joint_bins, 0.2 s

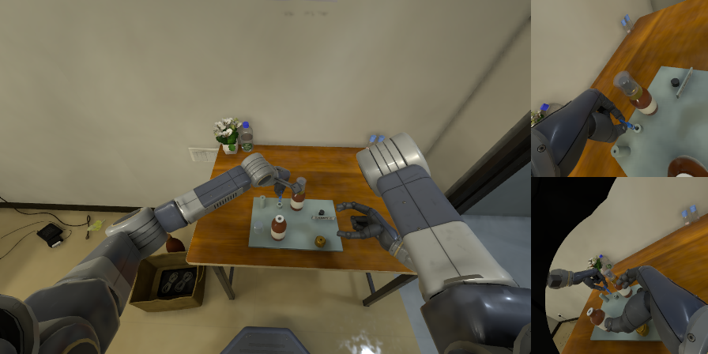R joints 2 84 143 100 -43 -116 -83, 428 -204 173, 17 95 -26, 98 -18 0, 68, tips 15 5 124, 24 88 126, 6 89 125, -10 40 66, -21 39 60. L joints 13 56 -72 73 36 -60 27, 576 -35 106, 1 -1 -100, -87 50 -1, 0, tips 15 -39 124, 17 -55 126, 6 -44 67, -10 -40 60, -21 -39 54. Torso joints 552. Base. Camera 114 2 692, 67 2 -74, 3 -100 0

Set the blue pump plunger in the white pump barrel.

128 128 128 128 128 128 128 182 128 128 128 128 128 128 128 128 128 128 128 128 128 128 128 130 138 136 147 134 105 132 0 128 128 128 128 128 128 128 128 126 128 127 127 128 128 127 128 128 128 128
